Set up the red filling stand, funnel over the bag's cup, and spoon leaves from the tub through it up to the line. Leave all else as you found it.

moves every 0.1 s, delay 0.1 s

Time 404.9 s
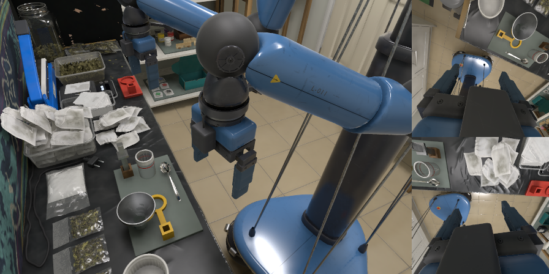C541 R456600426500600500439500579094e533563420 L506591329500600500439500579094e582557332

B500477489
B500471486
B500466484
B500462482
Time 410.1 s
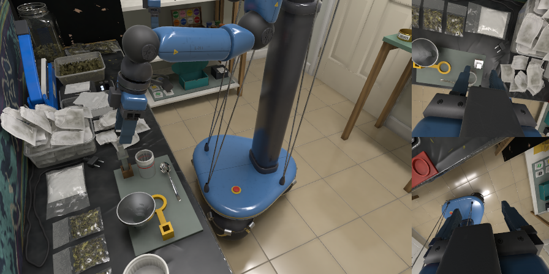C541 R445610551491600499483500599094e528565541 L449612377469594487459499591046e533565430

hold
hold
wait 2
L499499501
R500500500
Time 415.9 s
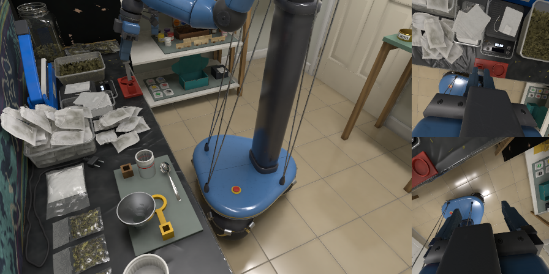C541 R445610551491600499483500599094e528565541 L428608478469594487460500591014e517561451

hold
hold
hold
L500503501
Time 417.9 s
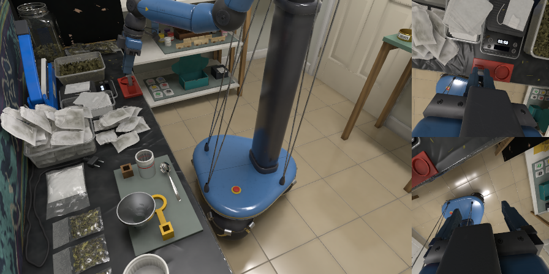C541 R445610551491600499483500599094e528565541 L427622479469594487460500592014e517561452

L500501500
hold
L500500500
hold
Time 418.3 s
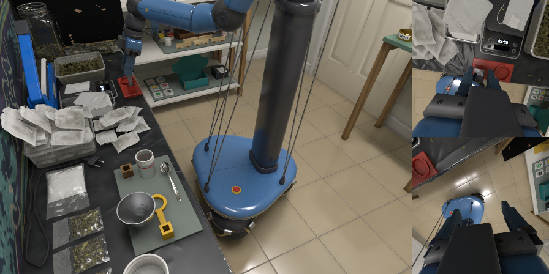C541 R445610551491600499483500599094e528565541 L427622479469594487460500592037e517561452

hold
hold
hold
hold
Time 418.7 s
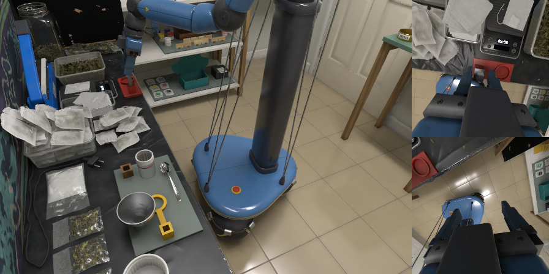C541 R445610551491600499483500599094e528565541 L427622479469594487460500592037e517561451

hold
L500490500
L501478499
L502465497
L504460491500500499504
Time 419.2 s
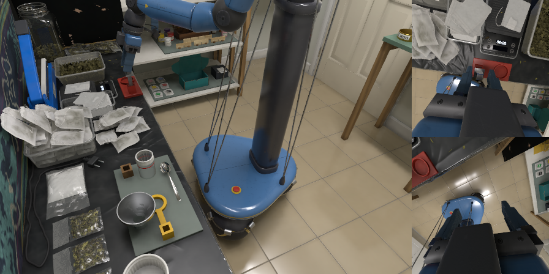C541 R445610551491600499483500599094e528565541 L427617479469594487460500592037e517561451

L509474474
L515494458500500500508
L519504450
L520505449500500500504
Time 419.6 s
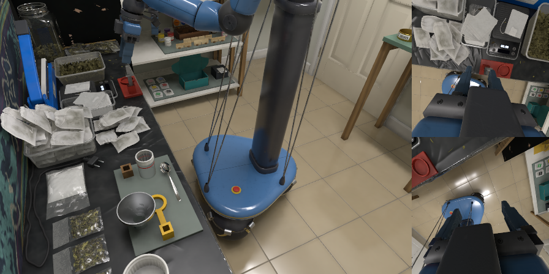C541 R445610551491600499483500599094e528565541 L431607469469594487460499592045e523563447

L519505449
L519504450499499500504
L519504451
L519505451499500500504
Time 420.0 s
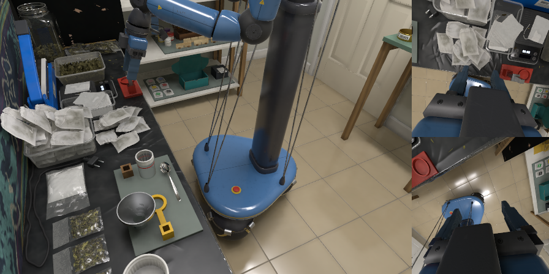C541 R445610551491600499483500599094e528565541 L440609446469594487460499592053e535566440

L518505450
L519505450499500500504
L519505450
L519505450500499500503
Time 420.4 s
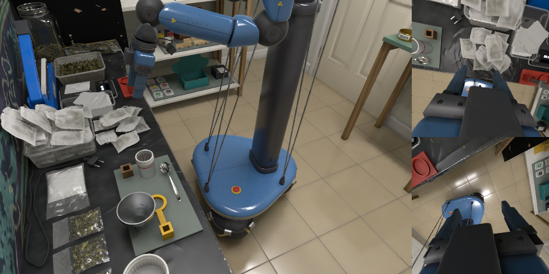C541 R445610551491600499483500599094e528565541 L448611424469594487460500592061e545566438

L519505450
L518504450499500500504
L518504450
L518505450499500500504
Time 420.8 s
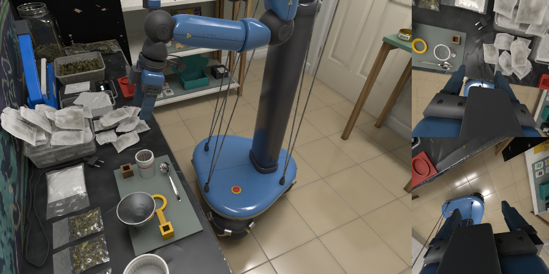C541 R445610551491600499483500599094e528565541 L456613402469594487460499592068e548566440

L517507451
L515510454
L507515469
L499519484
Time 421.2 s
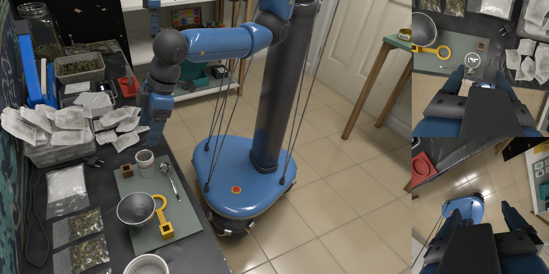C541 R445610551491600499483500599094e528565541 L464616381469594487460499592072e544566438

L496514494
L497507498
hold
hold
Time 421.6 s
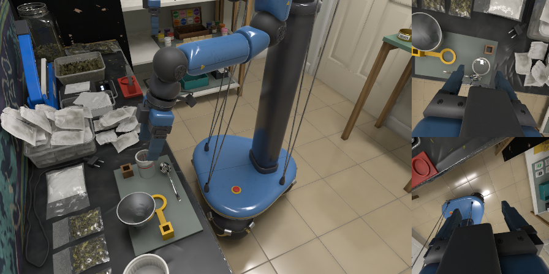C541 R445610551491600499483500599094e528565541 L463622376469594487460500592072e542566436

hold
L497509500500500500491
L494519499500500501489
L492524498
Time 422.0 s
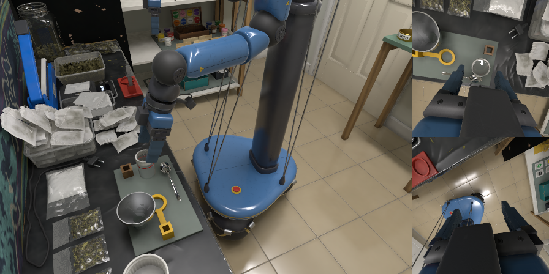C541 R445610551491600499483500599094e528565541 L462625376469594486460500592072e542566436

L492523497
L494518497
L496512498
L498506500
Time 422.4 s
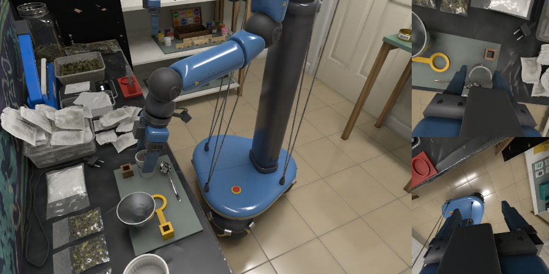C541 R445610551491600499483500599094e528565541 L459634375468594487460500592061e539566434

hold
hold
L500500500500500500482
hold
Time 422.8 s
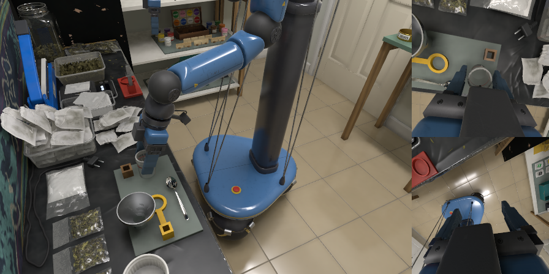C541 R445610551491600499483500599094e528565541 L459635375468594486460500592061e538566433

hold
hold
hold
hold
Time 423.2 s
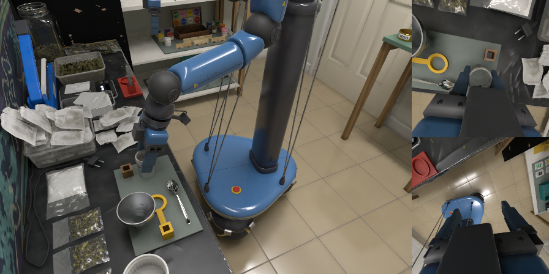C541 R445610551491600499483500599094e528565541 L459635375468594487460500592046e538566433

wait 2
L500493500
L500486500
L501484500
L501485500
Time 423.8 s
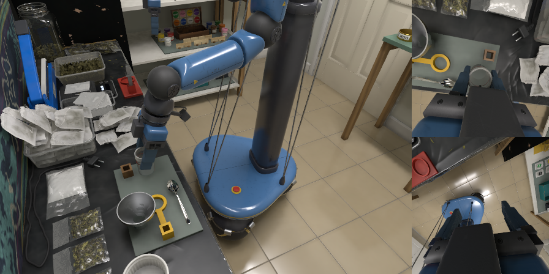C541 R445610551491600499483500599094e528565541 L458631375468594486460500592046e538566434

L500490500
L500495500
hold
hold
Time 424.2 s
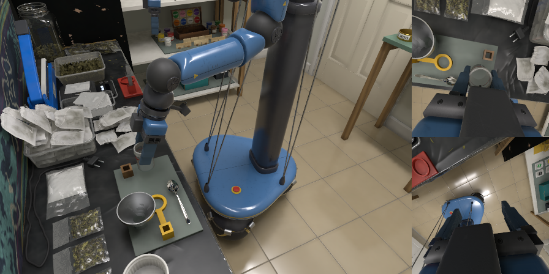C541 R445610551491600499483500599094e528565541 L459628375468594486460500592046e539566434

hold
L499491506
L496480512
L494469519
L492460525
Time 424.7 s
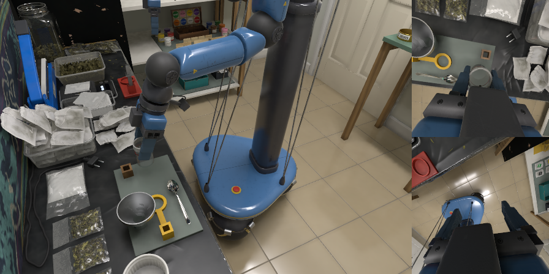C541 R445610551491600499483500599094e528565541 L458624378468594486460500592046e540566435

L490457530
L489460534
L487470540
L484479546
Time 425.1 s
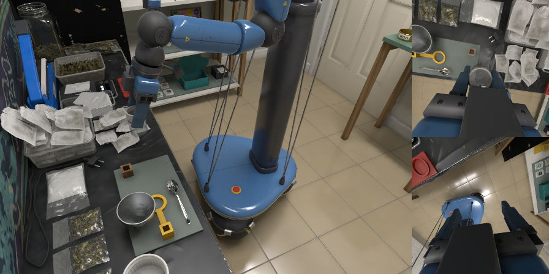C541 R445610551491600499483500599094e528565541 L454606390468594486460500592046e541566437

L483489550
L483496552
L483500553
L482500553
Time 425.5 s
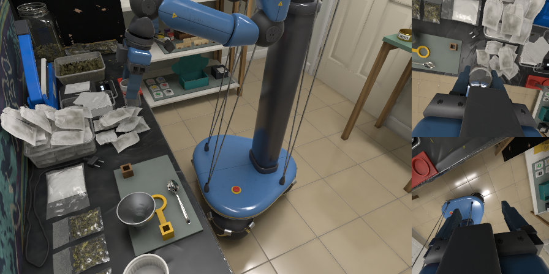C541 R445610551491600499483500599094e528565541 L447600412468594486460500592046e541566437

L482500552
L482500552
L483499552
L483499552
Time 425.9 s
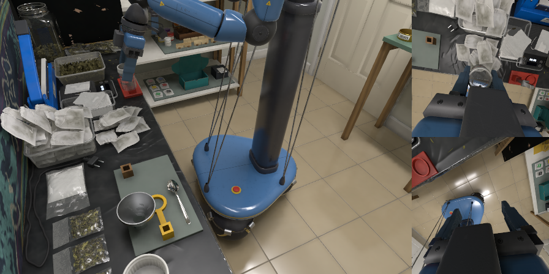C541 R445610551491600499483500599094e528565541 L439600435468594486460500592046e535566439

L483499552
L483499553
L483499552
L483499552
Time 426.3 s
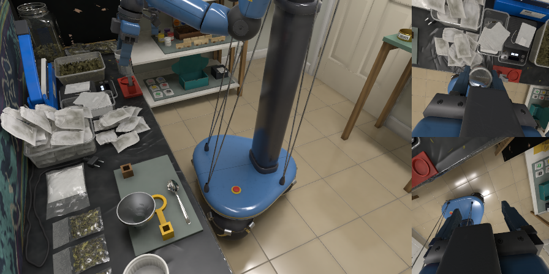C541 R445610551491600499483500599094e528565541 L432600458468594486460500592046e525564444

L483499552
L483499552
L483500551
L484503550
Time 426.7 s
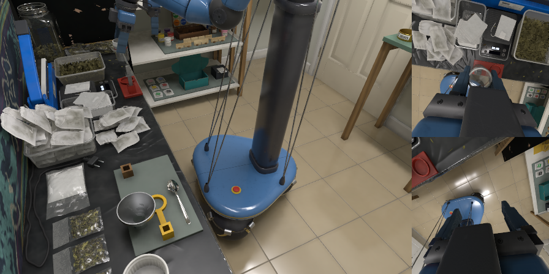C541 R445610551491600499483500599094e528565541 L424600481468594486460500592046e513559454

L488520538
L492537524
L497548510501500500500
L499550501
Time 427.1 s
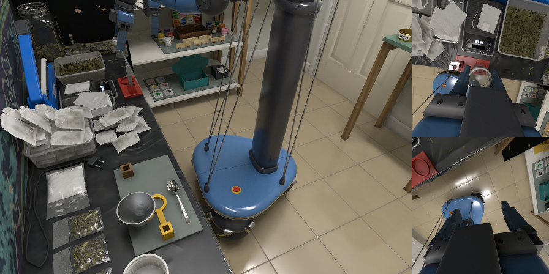C541 R445610551491600499483500599094e528565541 L419609498469594486460500592046e505553463

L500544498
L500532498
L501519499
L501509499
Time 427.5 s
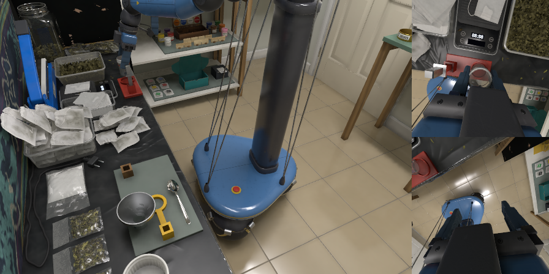C541 R445610551491600499483500599094e528565541 L418627498469594486460500591046e502551465

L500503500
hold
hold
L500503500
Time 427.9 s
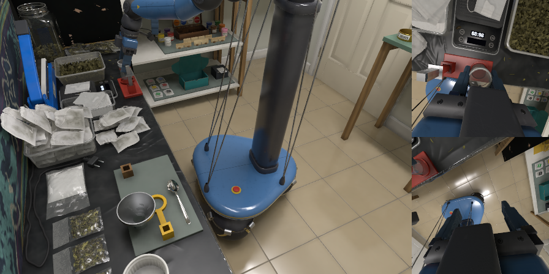C541 R445610551491600499483500599094e528565541 L419629498468594487460500592046e502551465

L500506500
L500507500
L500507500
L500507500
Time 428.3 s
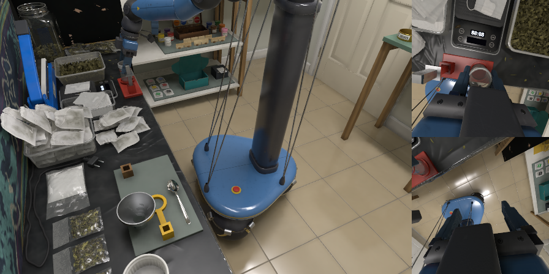C541 R445610551491600499483500599094e528565541 L418632498469594487460500591046e501550466

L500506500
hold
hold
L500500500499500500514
